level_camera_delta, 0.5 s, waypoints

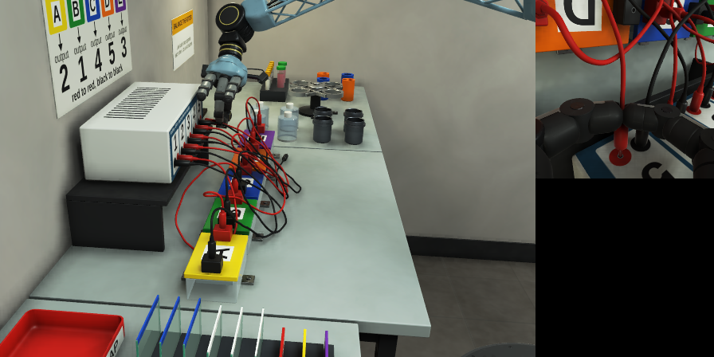R -109 412 1296, -11 77 -63, -3 -63 -78, 0, tips 0 -14 156, 30 126 155, 0 7 158, -30 126 155. Base. Camera 550, 1 39 92, 100 -2 0

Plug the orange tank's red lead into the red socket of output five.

R498488506500500500500t500515489i500500500m500475481 B500500500
